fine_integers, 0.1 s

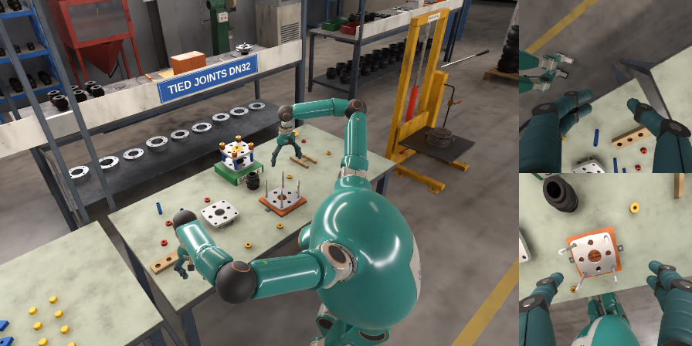R 367 -411 223, -1 0 -100, -66 -75 0, 121, tips 0 -70 145, 12 68 146, -12 68 147. L 469 291 188, 0 -1 -100, 91 41 0, 49, tips 0 40 146, 12 -26 147, -12 -27 147. Base. Camera -24 918 1111, 30 -76 -57, -94 -34 -5
36678,-41099,22280,-29376,11070,113,12085,0,-6977,14507,1151,6848,14637,-1151,6789,14650,46944,29103,18753,16967,26381,-88,4935,0,3970,14558,1151,-2643,14664,-1151,-2708,14656,0,0,0

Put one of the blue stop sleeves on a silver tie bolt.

36696,-41130,22192,-29404,11040,129,12035,0,-6945,14516,1152,6775,14657,-1152,6759,14658,47700,26435,17953,17425,26082,-90,3581,0,2770,14558,1152,-2393,14663,-1152,-2308,14656,8,-30,-4
